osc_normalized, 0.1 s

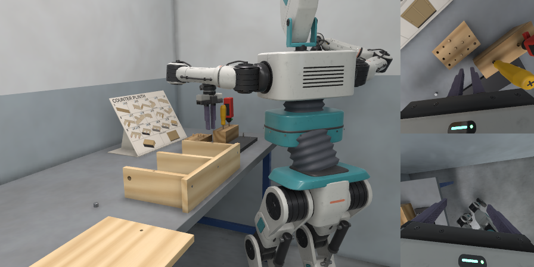R 360 -290 246, 0 0 -100, -87 -49 0, 124. L 508 210 96, -1 -1 -100, 25 -97 0, 20. Base. Camera -1020 762 420, 93 -30 -21, -31 -95 -3

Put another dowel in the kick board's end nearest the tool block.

[0.000, 0.000, 0.000, 0.000, 0.000, 0.000, -0.93, 0.096, 0.055, -0.001, -0.004, 0.005, 0.091, 0.68, 0.000, 0.000, 0.000]
